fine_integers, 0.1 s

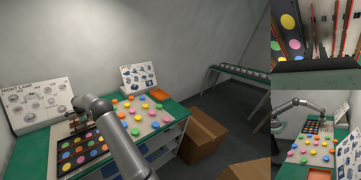R 702 127 46, 0 0 -100, 100 -1 0, 18. Base. Camera 9 103 708, 73 -45 -52, -52 -85 0
70152,12663,4582,-22268,-22148,55,1795,0,0,0

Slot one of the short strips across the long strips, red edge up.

70153,12663,3382,-22271,-22143,62,1794,-3,-1,0
